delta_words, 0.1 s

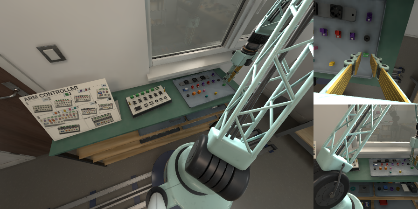R 603 603 686, 0 100 0, 94 0 35, 34. Base. Camera 1495, 0 82 58, 100 0 0

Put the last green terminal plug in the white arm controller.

R down 13 tipaway 0 B500500500
